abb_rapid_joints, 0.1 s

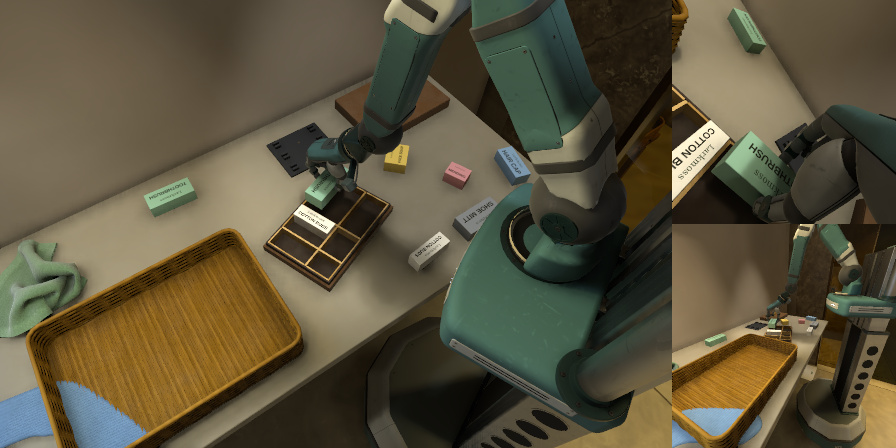R joints 6 33 137 -27 -6, 487 -36 903, 0 -6 -100, 100 -3 0, 25, tips 15 19 125, 15 73 126, 6 44 66. Torso joints 706. Base. Camera 125 486 1704, 30 -46 -84, -84 -55 0
MoveAbsJ [6.4,32.9,136.8,-26.8,-5.7], vmax, fine, tool0;
g_MoveTo 24.8;
Set_thumb [15.5,18.6,124.9];
Set_index [15.3,73.2,125.6];
Set_middle [6.3,43.6,66.0];
Set_torso [706.1];
Set_base [0.0,0.0,0.0];

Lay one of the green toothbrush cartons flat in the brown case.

MoveAbsJ [6.4,35.1,135.9,-27.9,-5.7], vmax, fine, tool0;
g_MoveTo 9.8;
Set_thumb [15.3,25.2,123.4];
Set_index [15.9,66.9,124.8];
Set_middle [6.3,43.6,65.9];
Set_base [0.1,0.0,0.0];
